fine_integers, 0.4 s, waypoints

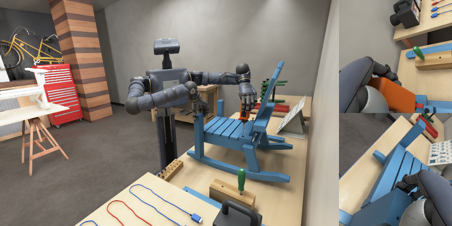R 372 71 324, 0 0 -100, -54 84 0, 57, tips 15 10 125, 21 82 125, 4 83 125, -13 76 122, -27 77 109. L 555 241 394, 1 -2 -100, -90 44 -2, 37, tips 2 -20 123, 22 -68 125, 7 -77 126, -13 -74 121, -28 -68 109. Base. Camera 1236 -391 664, -91 29 -30, 33 94 -7
37191,7101,32387,-8758,30165,-48,5706,1451,1033,12456,2141,8196,12513,409,8281,12546,-1281,7593,12163,-2748,7742,10931,55547,24092,39417,-16578,26660,-313,3682,155,-2029,12270,2155,-6766,12478,685,-7657,12649,-1308,-7353,12122,-2760,-6751,10908,0,0,0

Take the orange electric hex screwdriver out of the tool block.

37115,7134,32413,-8702,30186,-27,4186,1774,3033,12256,2087,7163,12412,392,7615,12445,-1283,7573,12160,-2742,7725,10932,55598,24179,39487,-18581,25197,-219,2117,2749,-5030,11469,2027,-5878,12255,299,-6144,12149,-1304,-7153,12118,-2765,-6734,10906,1,0,-2
